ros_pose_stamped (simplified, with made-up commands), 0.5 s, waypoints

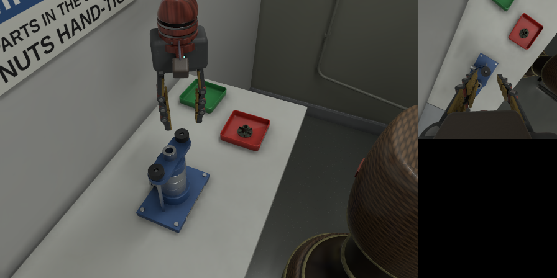R 547 326 224, 1 1 -100, -73 -68 -1, 50. Camera 229 692 670, 39 -56 -73, -82 -57 0
pose: {position: {x: 0.5474, y: 0.3257, z: 0.2241}, orientation: {x: -0.918, y: 0.397, z: -0.001, w: 0.007}}
gripper: {position: 0.0502}

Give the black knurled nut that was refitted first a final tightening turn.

pose: {position: {x: 0.4738, y: 0.3115, z: 0.2766}, orientation: {x: -0.918, y: 0.397, z: -0.001, w: 0.004}}
gripper: {position: 0.1155}
